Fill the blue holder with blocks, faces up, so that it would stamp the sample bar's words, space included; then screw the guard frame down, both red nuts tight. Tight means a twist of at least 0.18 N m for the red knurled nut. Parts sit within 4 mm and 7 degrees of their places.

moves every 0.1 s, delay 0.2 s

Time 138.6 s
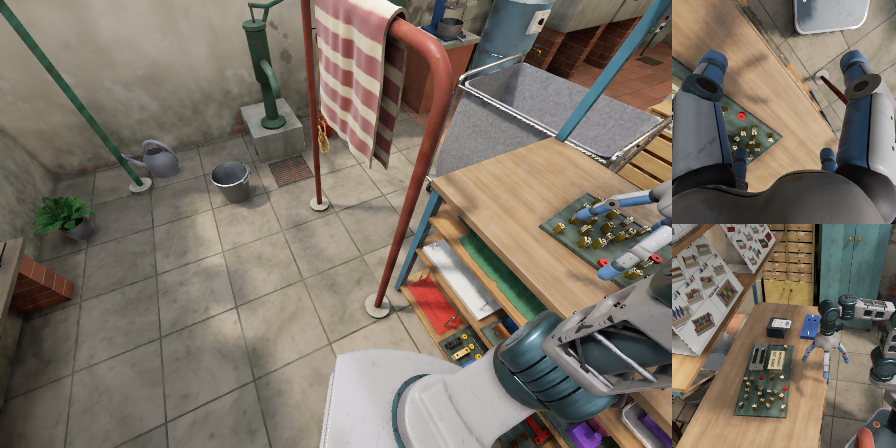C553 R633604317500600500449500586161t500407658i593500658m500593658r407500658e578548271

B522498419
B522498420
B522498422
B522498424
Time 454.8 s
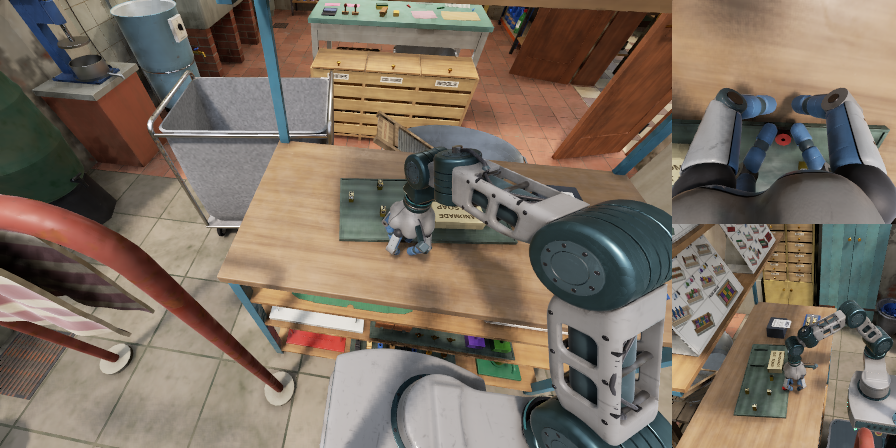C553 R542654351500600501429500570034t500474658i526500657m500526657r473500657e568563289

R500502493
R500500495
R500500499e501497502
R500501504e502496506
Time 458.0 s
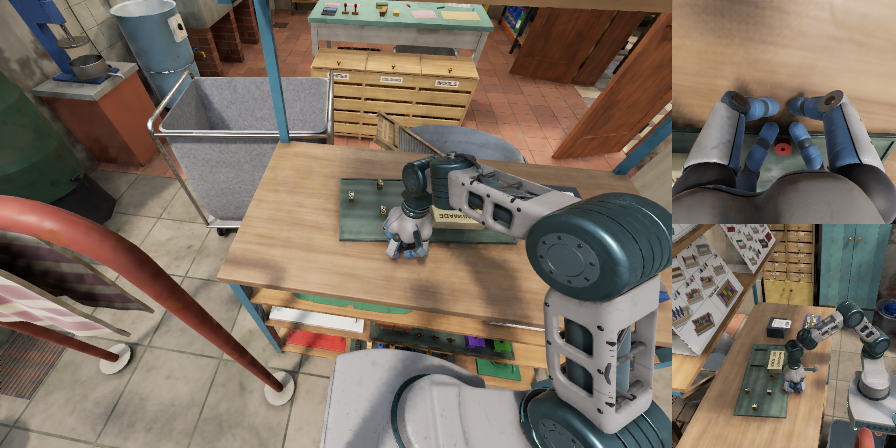C553 R542658351500600500429500570025t500479658i522500657m500523657r477500657e568562291

Rt500505500i495500500m500495500r505500500
Rt500505500i495500500m500495500r505500500
Rt500506500i495500500m500495500r505500500
Rt500506500i495500500m500495500r505500500
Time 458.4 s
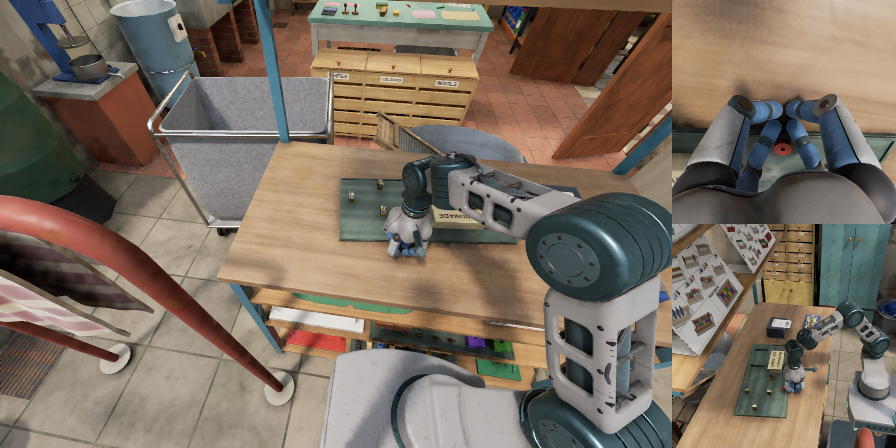C553 R542658351500600500429500570014t500485658i516500657m500517657r482500657e568562291

Rt500506500i495500500m500495500r505500500
Rt500505499i494500500m500495500r505500500
R500495500i493500499m500494500r506500500
R500484500m500494499r507500499
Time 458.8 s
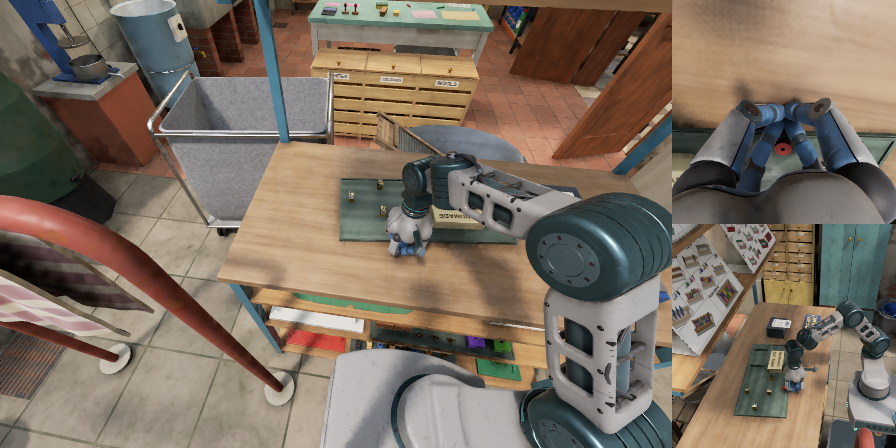C553 R542658351500600500429500570003t500490659i512500659m500512658r487500658e568562291

R501471500t500507496i491500495m500493496r508500496
R501459500499499500500t500507497i491500495m500493496
R507460499499498500500i491500495m500493496
R518470497500497500500t500507497
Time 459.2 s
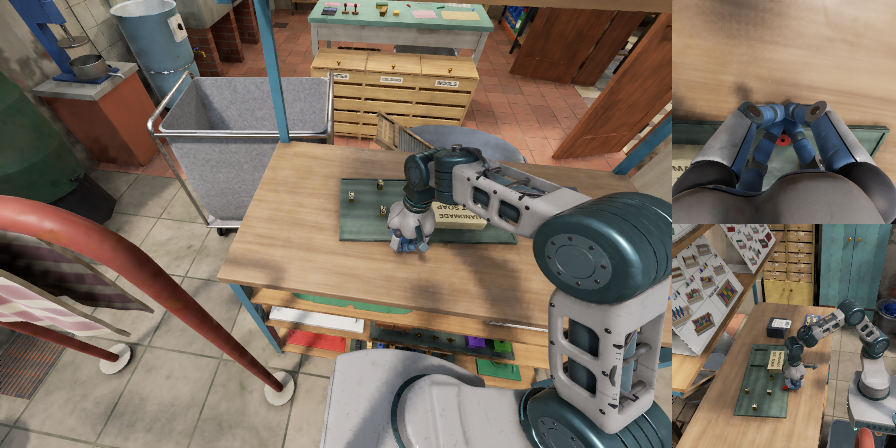C553 R542651351500600501429500570002t500490659i511500660m500511659r488500660e569560289

R534482495500496500500t500506496
R549492493500495500500i492500495
R558499491499494500500r507500496e517498482
R563501490499492500500t500506497i492500496
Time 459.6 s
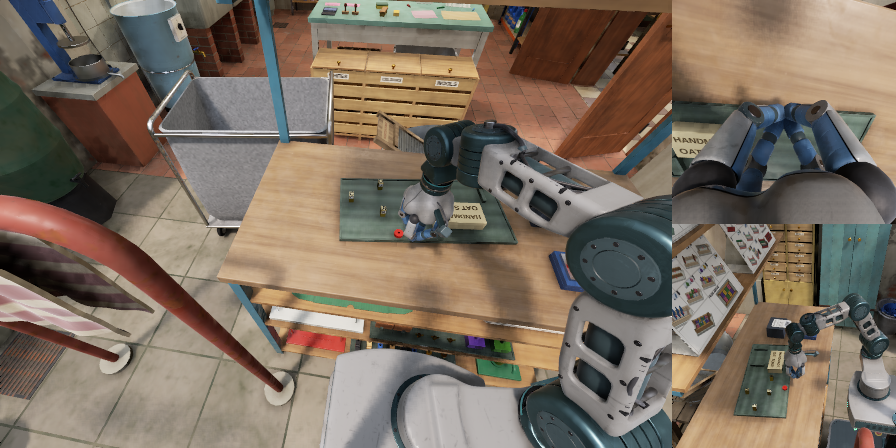C553 R550638350500600500426500567001t500491659i511500659m500511659r488500659e573556284

R564500490500491500500
R564501490500491499500t500505497i492500496
R564501490500491499500
R564500490500491499500i493500496r506500496
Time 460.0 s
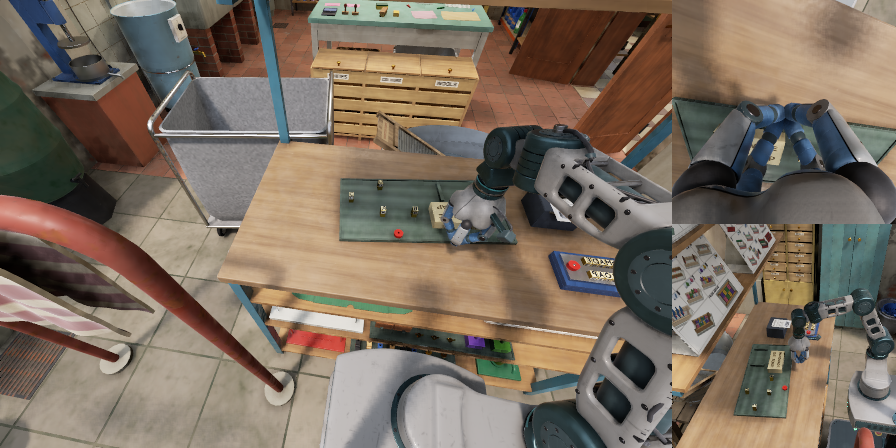C553 R576638346499600500419499558001t500491659i512500659m500510658r488500658e581555277

R565500490500491500500m500494496e518506494
R564501490500490500500
R564501489500490499500r506500497
R564501490500490499500m500494497
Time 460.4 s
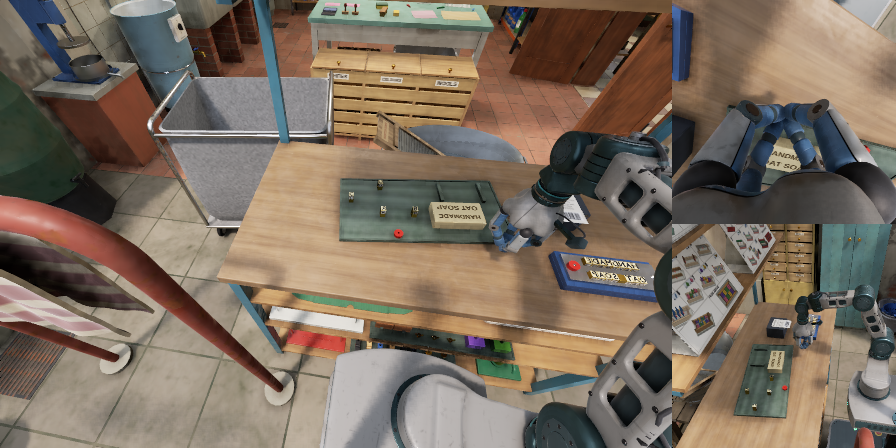C553 R604638342499600500412499547001t500491658i512500659m500510658r488500658e589556273

R564500491500490499500
R564500491501490499500t500504497i494500496
R564501491501490499500e528515506
R565501490500491499500t500504498i494500497e531520509
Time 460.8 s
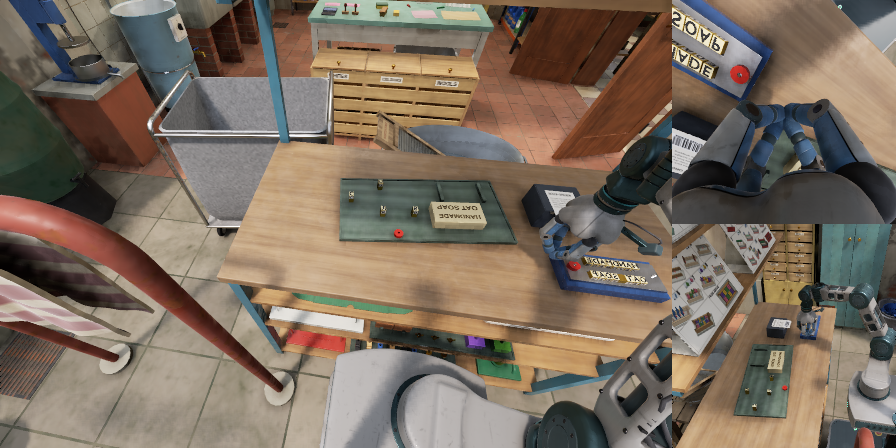C553 R632638337499600500405499533001t500491658i512500658m500510658r488500658e599559275

R565501490500492499500m500495497
R564501492500492499500
R562501492500493499500r505500497
R560501492500494499500i494500497
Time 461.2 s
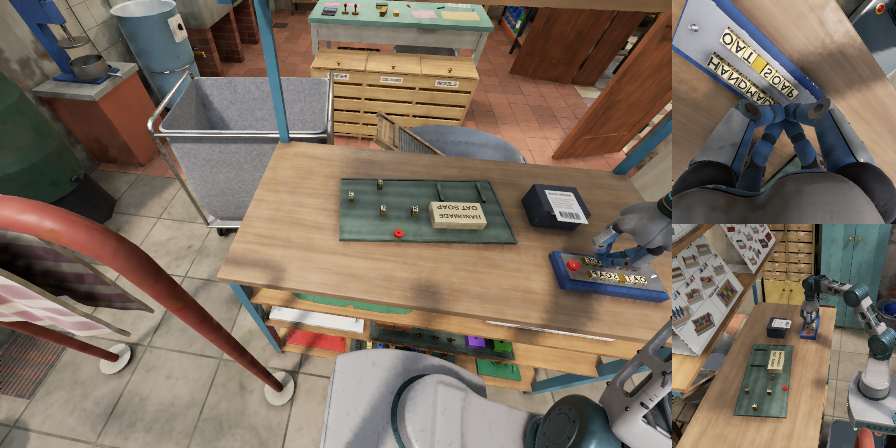C553 R659638333499600500402499519001t500490658i512500658m500510658r488500658e613566279

R553503493501495499500t500504498
R542507495501496499500
R528511497500497499500
R513514501i495500497e505511508
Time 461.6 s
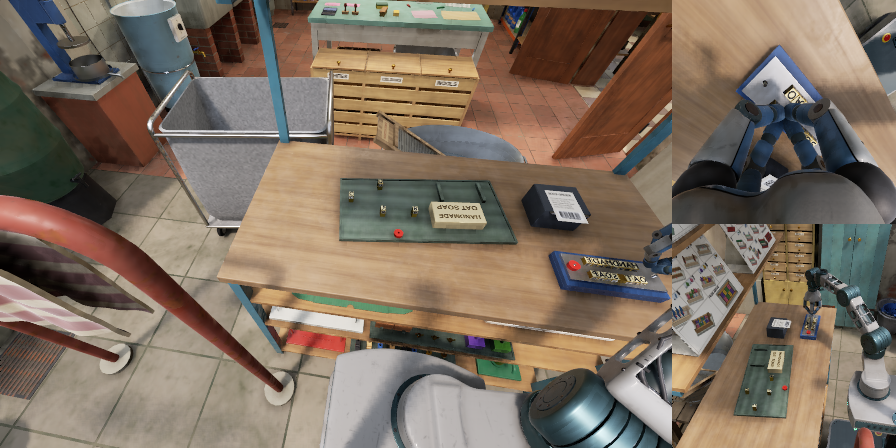C553 R685639328499600500400499510001t500490658i512500658m500511657r488500657e628577285

R504512503t500503498e499502505
R500506502
hold
hold
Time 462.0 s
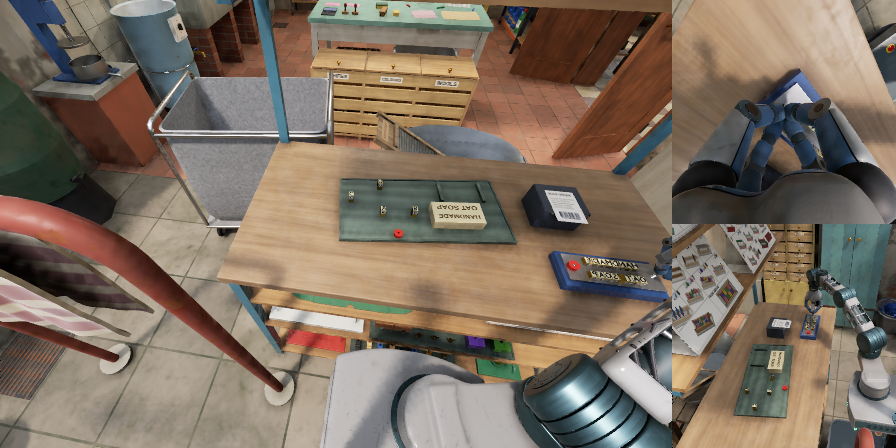C553 R693644327499600500400499507001t500490658i512500658m500510657r488500657e633582288

hold
Rt500500499i499500500m500497500r501500500
R499498501t500490500i510500500m500508500r492500500
R497492501500499500500t500479500i519500500m500517500r483500500
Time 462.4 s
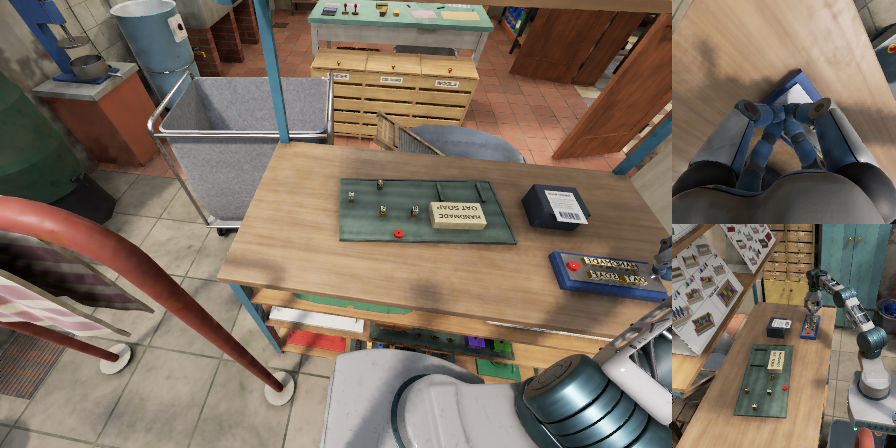C553 R693645327500600500400500507002t500490657i512500658m500510657r488500657e633582288

R492486502500498499500t500483500i516500499
R477486505500497499500r491500500
R461491509500496500500t500499500i502500500m500504500
R448496512500494501500
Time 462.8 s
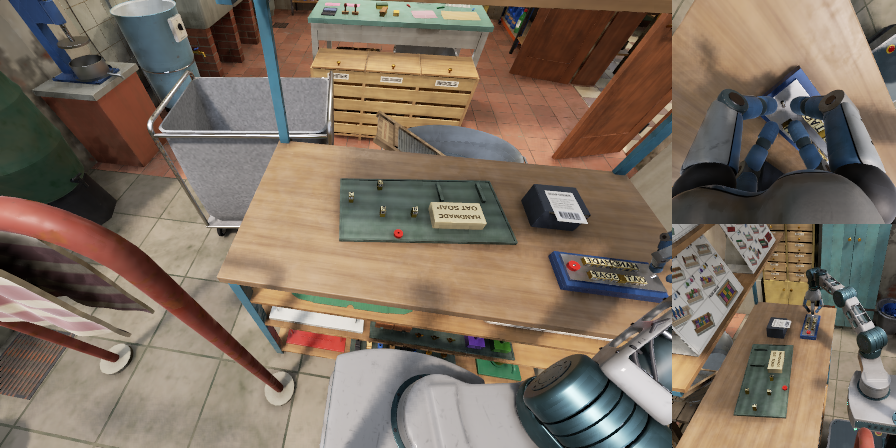C553 R691642328500600500400500506032t500473657i527500658m500523658r475500658e631580288

R441498514500492501500i499500500
R438499515500490500500t500501500i499500500r501500500
R437499515500489500500t500501500i499500500e467483490
R437500515500489501500
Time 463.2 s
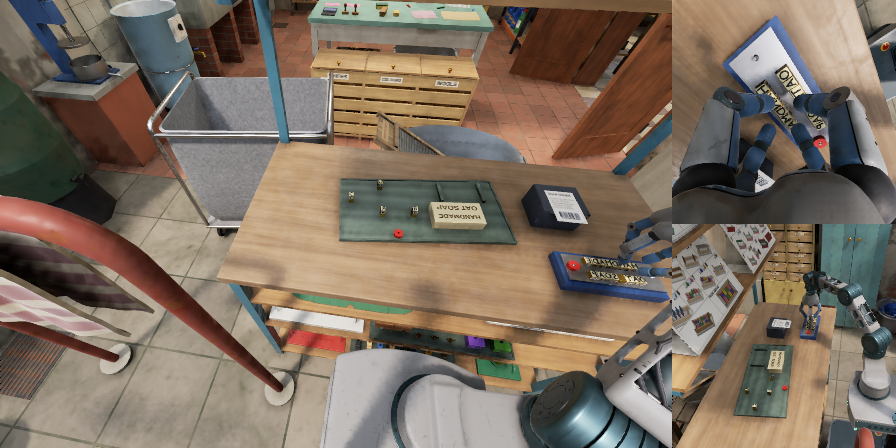C553 R671640333500600500400500497037t500471657i529500658m500527658r472500658e618568283

R438500514500489501500t500501500i499500500m500499500
R438500515500488501500i499500500
R437499515500487501500t500501500i499500500r501500500
R437499515499487501500i499500500
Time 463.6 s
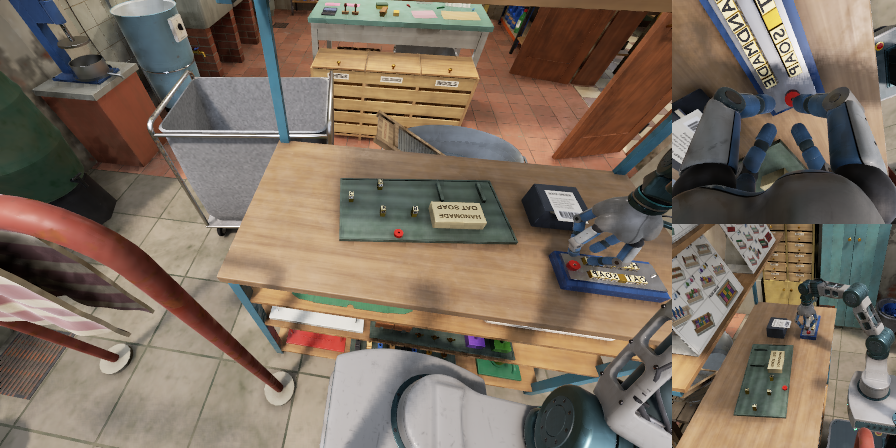C553 R644639339501600500402501481036t500473657i528500658m500527658r473500658e604561280

R437500515499487501500
R438500516500487501500
R438500515500488501500e482499505
R438500515500488501500e482501507
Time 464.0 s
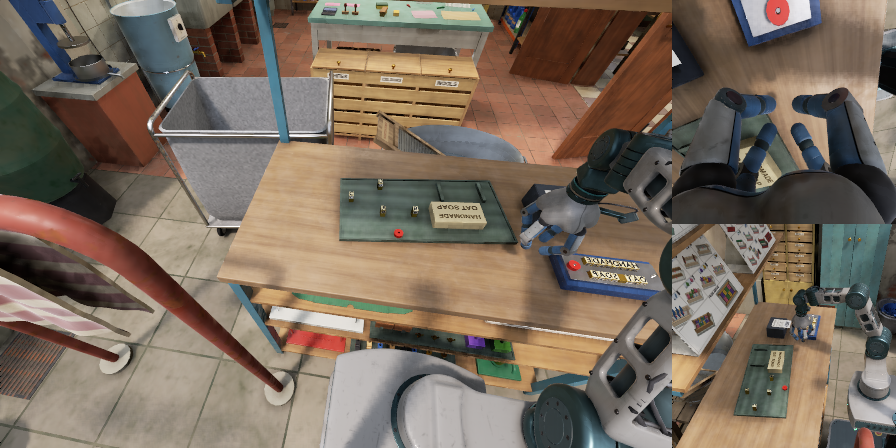C553 R617639346501600500407501462034t500473657i527500657m500526658r474500658e594556279

R438500515500487501500
R438500515500488501500
R437500515500489501500
R437500515500489500500
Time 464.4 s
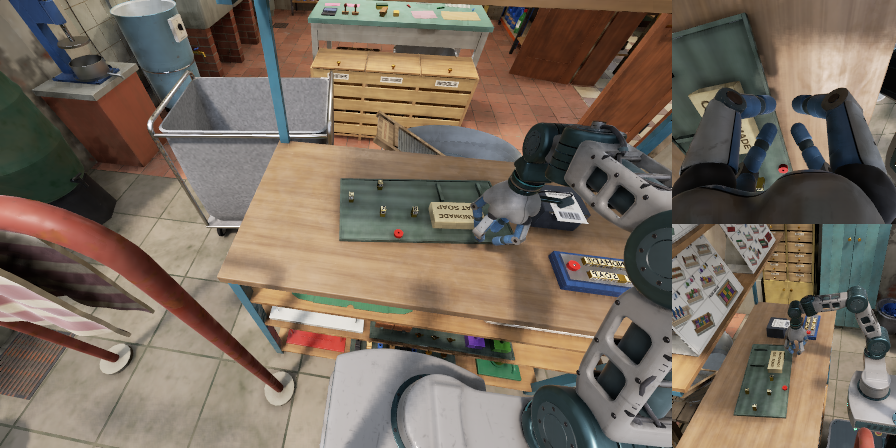C553 R590639352501600500416501446034t500473657i527500657m500526658r474500658e586556282

R438500515500490500500
R441500514500491501500e480507521
R445501513500492501500e480509520
R455507510500494500500
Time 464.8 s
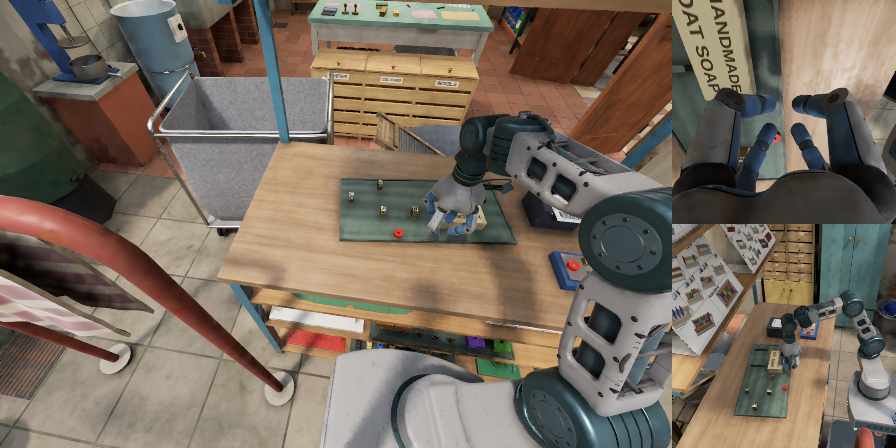C553 R563639359501600500425501433034t500473657i527500657m500526658r474500658e577556290

R467512508500496500500
R482515505
R494515502501499501500
R500510500
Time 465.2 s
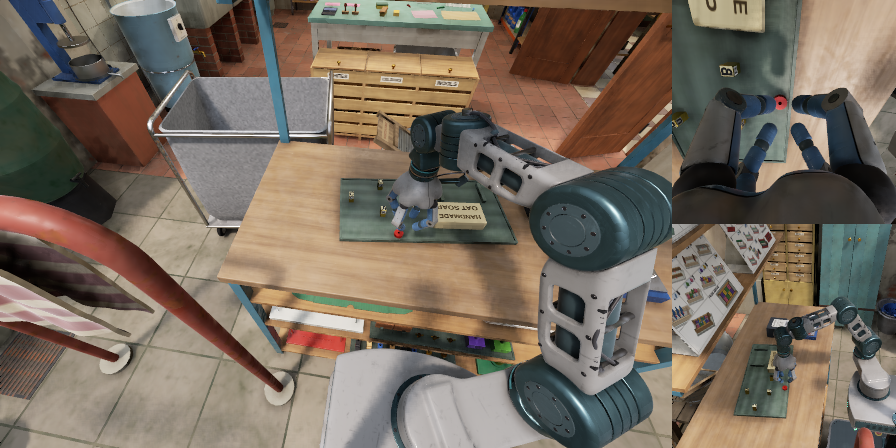C553 R544642363501600500432500427034t500473657i527500657m500526658r474500658e569560298

hold
hold
hold
R501509503500503500500
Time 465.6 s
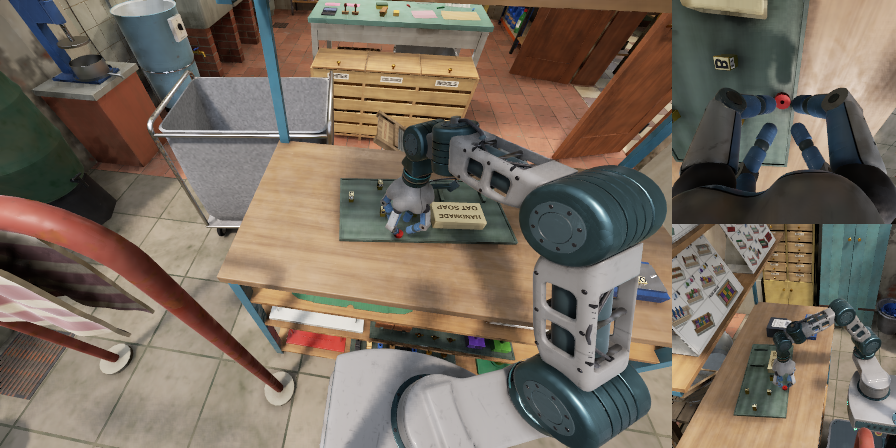C553 R542646364500600500433500426034t500473657i527500657m500526658r474500658e568561300

R501517506500507500500
R501520505
R501517502500502500500
R500512500
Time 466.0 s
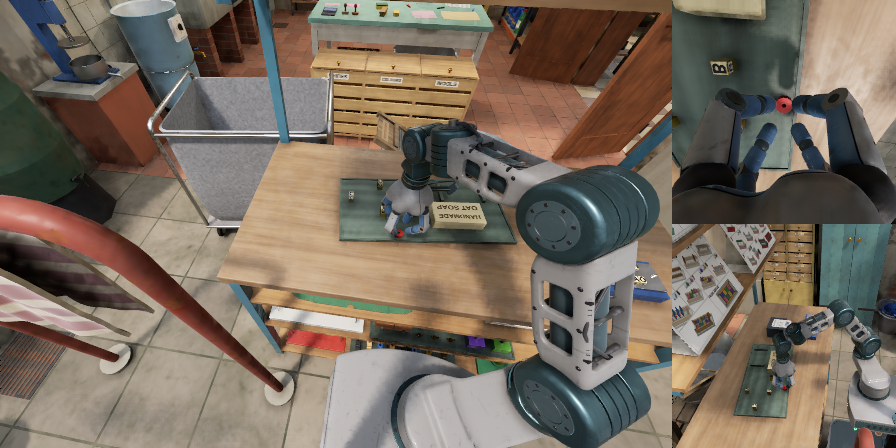C553 R542650365500600500429500429034t500473657i527500657m500526658r474500658e568562301

R500507501
R500503504
R501501507
R500501510
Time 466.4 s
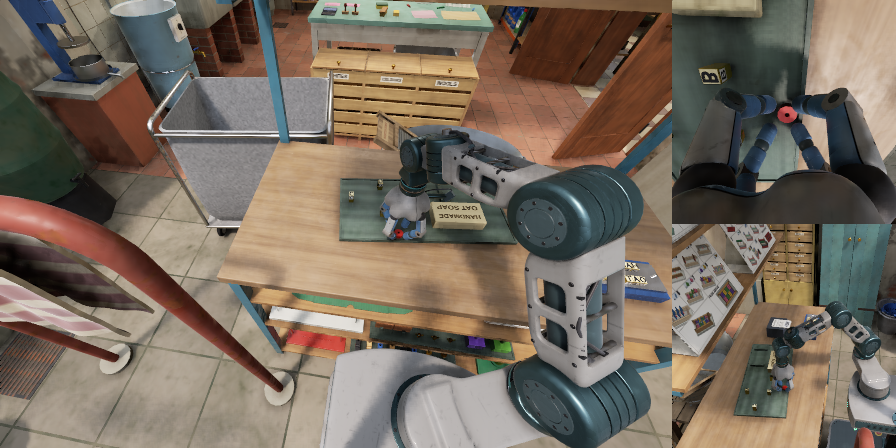C553 R542655366500600500428500431034t500473657i527500657m500526658r474500658e567563303

R500500510
R500500506
hold
R500500496
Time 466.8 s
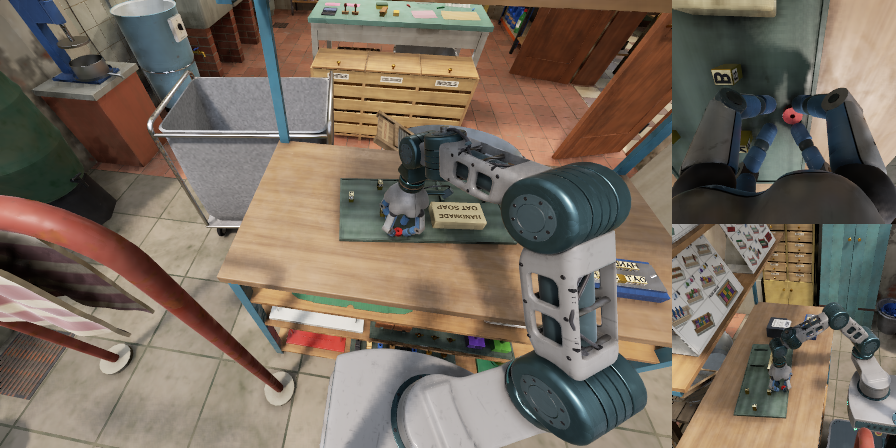C553 R543656369500600500428500431034t500473657i527500657m500526658r474500658e567565306

R500501493
R500502494
R500502498
hold
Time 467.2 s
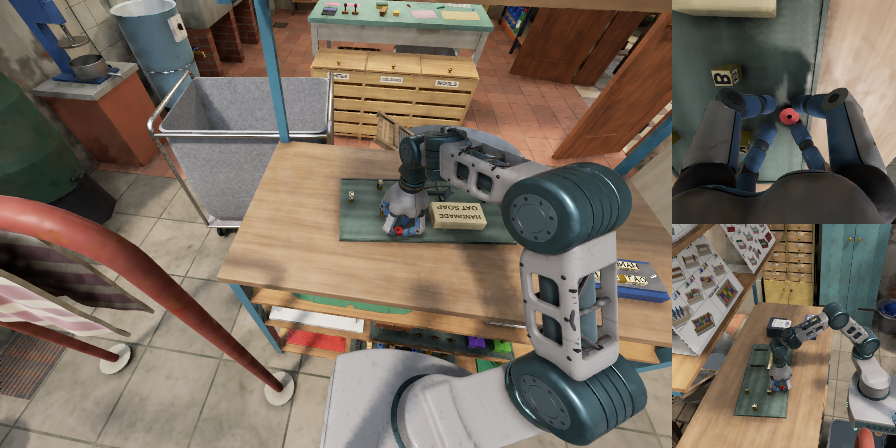C553 R542656368500600500428500431034t500473657i527500657m500526658r474500658e567564306

hold
R500500500
hold
hold
R500501500
R500502500
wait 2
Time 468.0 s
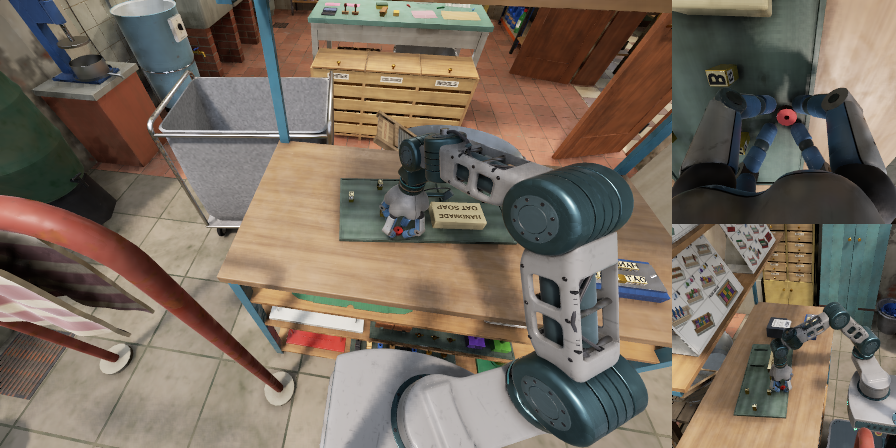C553 R542657368500600500428500431034t500473657i527500657m500526658r474500658e567564305

Rt500505500i495500500m500495500r505500500
hold
Rt500505500i495500500m500495500r505500500
Rt500505500i495500500m500495500r505500500
Rt500505500i495500500m500495500r505500500
Rt500501500i499500500m500499500r505500500
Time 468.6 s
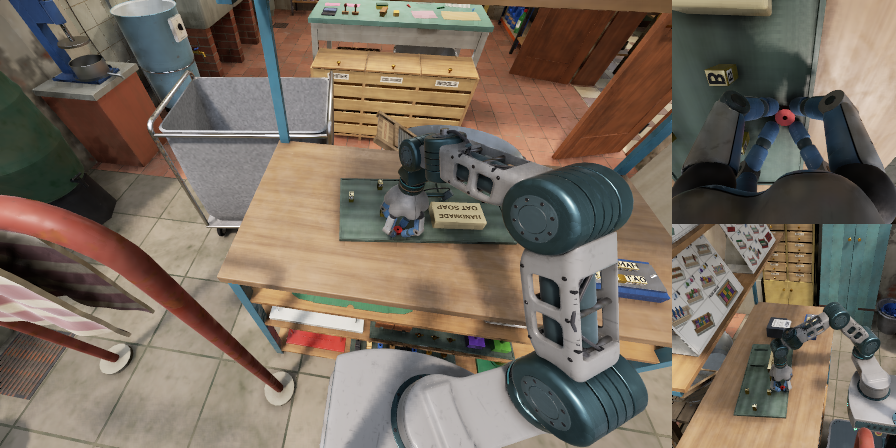C553 R542657368500600500428500431025t500478657i523500658m500522658r478500658e567564306

Rt500503499i495500498m500495498r504500498
Rt500505497i491500496m500491496r508500496
R501496500m500491496
R501486500i492500496r507500496
